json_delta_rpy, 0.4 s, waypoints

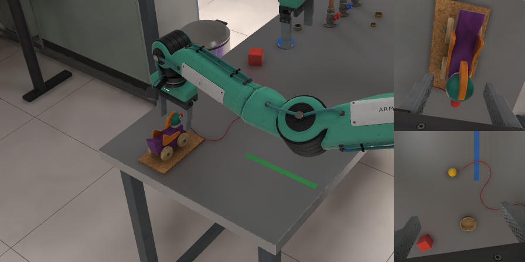R 616 48 1044, 0 0 -100, 0 100 0, 110. L 825 303 887, 11 -1 -99, 99 -13 11, 69. Camera 77 1238 1812, 46 -63 -63, -84 -53 -8

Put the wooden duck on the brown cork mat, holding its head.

{"right": {"position": {"x": -0.2, "y": 0.3, "z": 0.0}, "rotation": {"roll": 0.1, "pitch": -0.1, "yaw": 0.0}}, "left": {"position": {"x": -5.4, "y": 0.6, "z": 42.4}, "rotation": {"roll": 0.2, "pitch": -0.1, "yaw": 0.0}, "grip": 0.72}}
